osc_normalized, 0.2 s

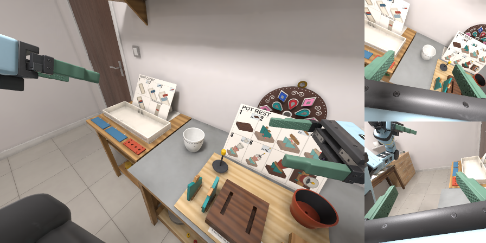R 437 -71 1184, -7 100 -7, 100 6 -3, 110. L 363 358 1275, 86 -13 -49, -8 -99 13, 110. Base. Head 23 35. Camera 180 33 1363, 76 32 -57, 39 -92 0

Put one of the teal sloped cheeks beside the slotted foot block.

[0.000, 0.000, 0.000, 0.000, 0.000, 0.000, -1.00, 0.000, 0.000, 0.000, 0.000, 0.000, 0.000, -1.00, -0.011, -0.094, 0.050, 0.000, 0.000]
